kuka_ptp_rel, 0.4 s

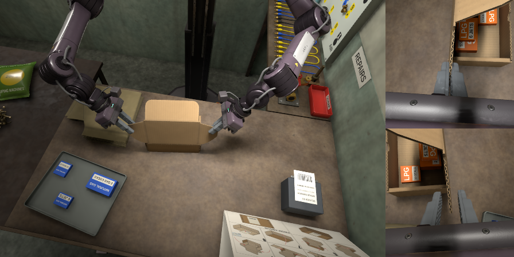R joints 60 24 -48 43 -77 -3 -8, 634 -128 174, 9 60 -80, 97 14 21, 24. L joints 45 44 -48 81 -64 -6 22, 583 161 172, 26 -54 -80, -97 -17 -20, 2. Torso joints 891. Base. Camera 968 143 857, -48 -7 -87, -19 98 3

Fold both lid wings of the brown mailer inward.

R: PTP_REL {A1 0.06, A2 -0.21, A3 -0.17, A4 -0.38, A5 0.05, A6 0.06, A7 -0.15}
R: GRIP(0.0)
L: PTP_REL {A1 0.04, A2 -0.04, A3 -0.02, A4 -0.12, A5 -0.01, A6 0.03, A7 -0.06}
L: GRIP(0.1)
